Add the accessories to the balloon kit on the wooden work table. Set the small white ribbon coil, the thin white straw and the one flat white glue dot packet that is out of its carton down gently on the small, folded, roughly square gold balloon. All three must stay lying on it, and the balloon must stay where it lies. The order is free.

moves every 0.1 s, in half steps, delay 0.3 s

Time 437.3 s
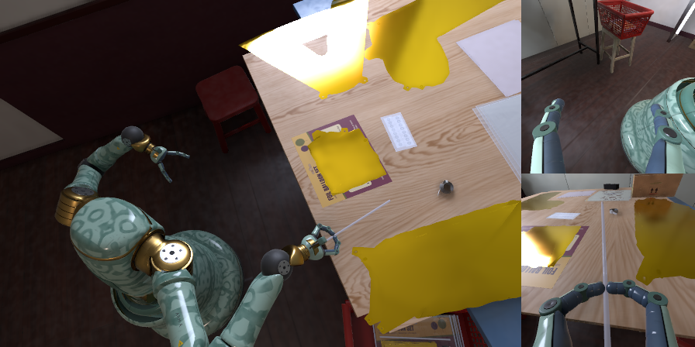C566 R527684281579545543548500412001t500492584i500503584e457660213 L406720347572554455447500415083t500550596i500451597e321727353

R608494507492490512500
R582496503495492509500
R556496500496494505500
R544492500495496503500
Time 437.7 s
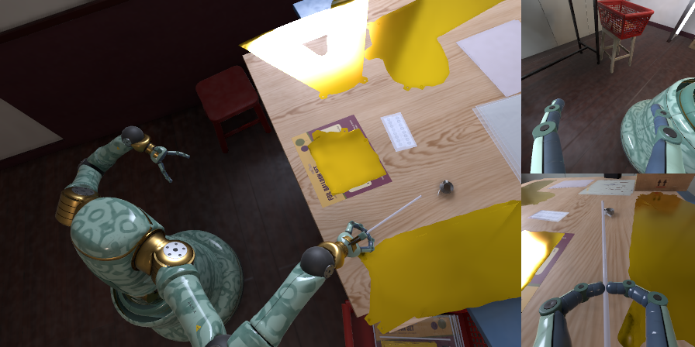C566 R549684283572554544553500415001t500492584i500503584e472664224 L406720347572554455447500415083t500550596i500451597e321727353

R541494502495496503500
R540498499496496505500e537530551
R537500494498498506500
R533500495499498504500
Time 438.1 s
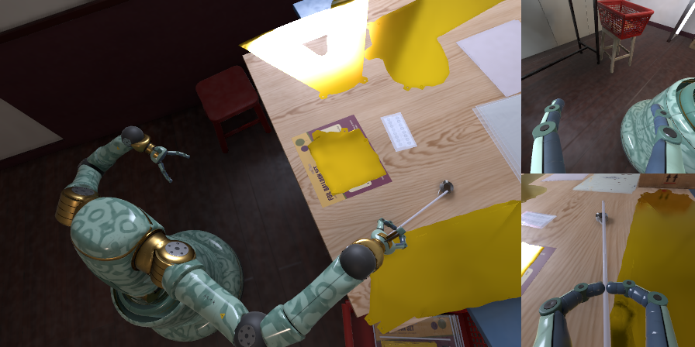C566 R562683284567558546557499418001t500492584i500503584e481672233 L406720346572554456447500415083t500550596i500451597e321727353

R529494500499498502500
R519494506
R507496506
hold
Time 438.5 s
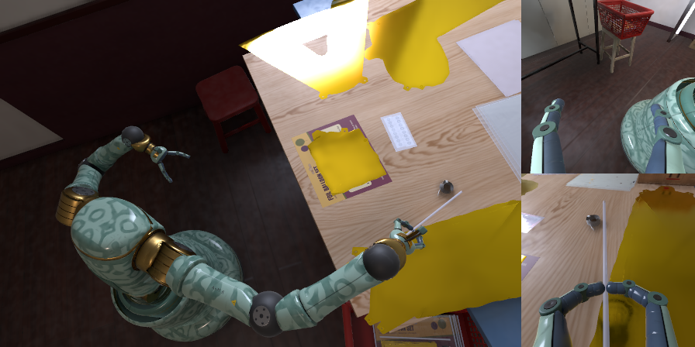C566 R570684283564562546558500419001t500492584i500503584e485670243 L406720346572554455447500415083t500550596i500451597e321727353

hold
hold
hold
hold
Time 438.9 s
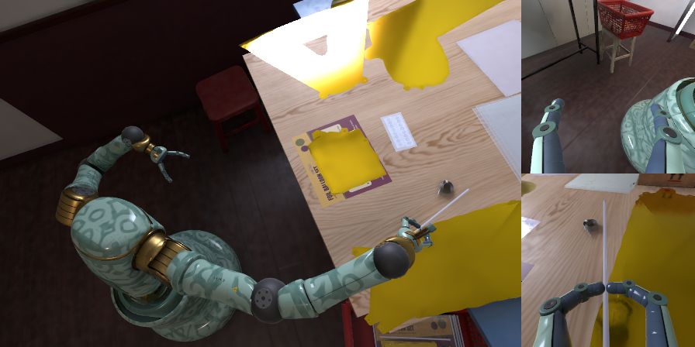C566 R573683284563562546559501419001t500492584i500503584e486669245 L406720347572554455447500415083t500550596i500451597e321727353

R494496498
hold
R494498500500498500500
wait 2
R501512502494500505500
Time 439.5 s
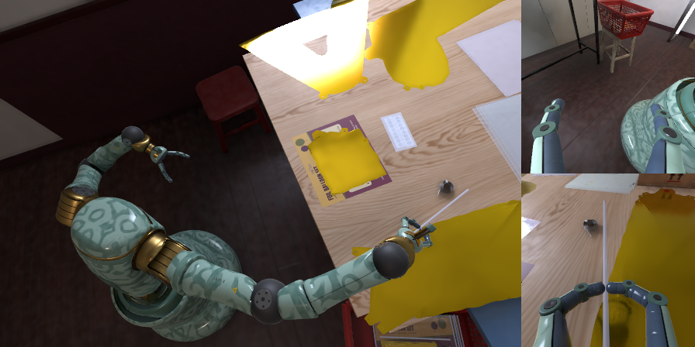C566 R572683284563562546559501419001t500492584i500503584e486669245 L406720347572554455447500415083t500550596i500451597e321727353

R507526506491498510500
R508530507493496510500
R505526506496496507500
R495516509497494503500
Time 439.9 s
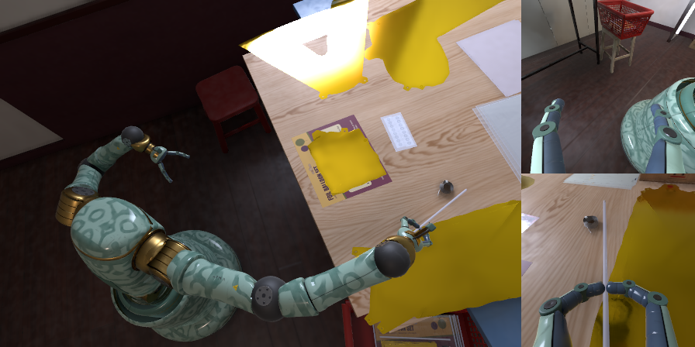C566 R573686285560566545560500420001t500492584i500503584e487669249 L406720347572554455447500415083t500550596i500451597e321727353

R488506513498490499500
R485500514500486500500
R485498514500484500500
R485498514500484500500
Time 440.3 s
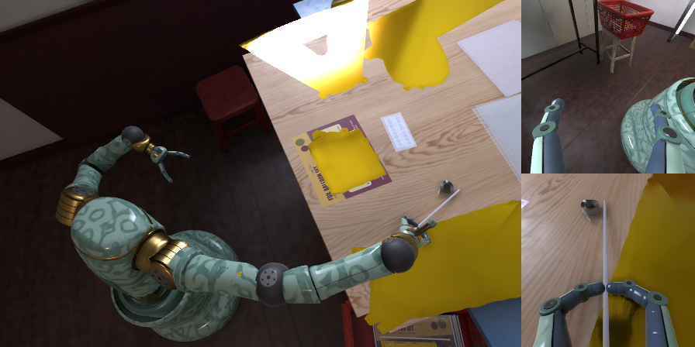C566 R573691287556569546564500423001t500492584i500503584e488670253 L406720347572554455447500415083t500550596i500451597e321727353

R485498514500484500500
R486496513500484500500
R484496512500484500500
R484496512500486500500
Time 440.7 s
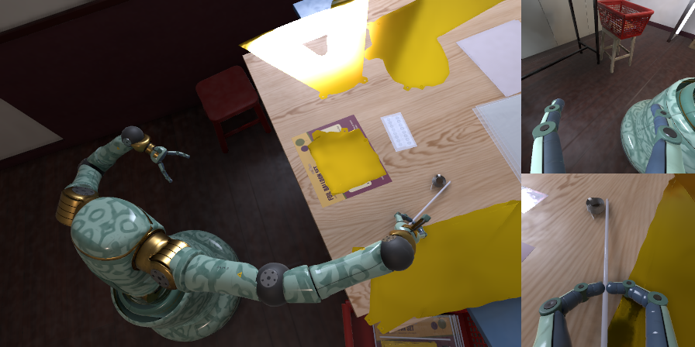C566 R571691290550569552572500431001t500492584i500503584e488670253 L406720347572554455447500415083t500550596i500451597e321727353

R483498514500486500500t500503498i500497499
R482498513501486498500
R483496510502486499500
R493490502
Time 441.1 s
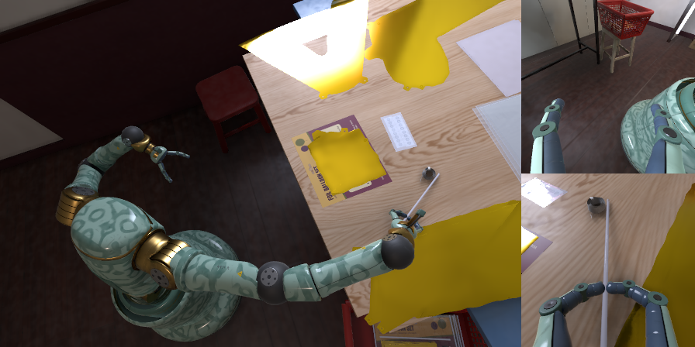C566 R568691293544569557579500439001t500492584i500503584e488670254 L406720347572554455447500415083t500550596i500451597e321727353

R501484498503496497500
R499476496508498494500
R497472497513500491500
R497474497515502490500
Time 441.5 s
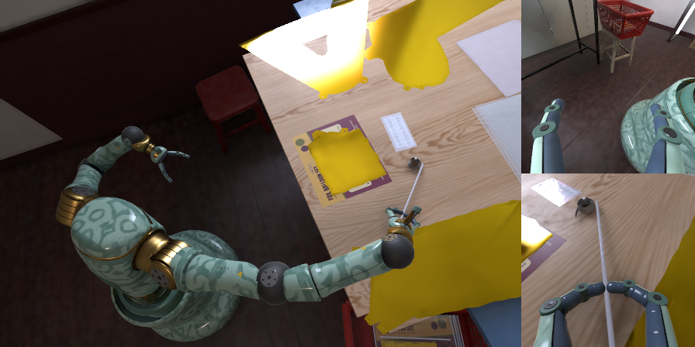C566 R567689294541568561583500445001t500492584i500504585e489670255 L406720347572554455447500415083t500550596i500451597e321727353

R496478499513500491500
R496486499
hold
hold
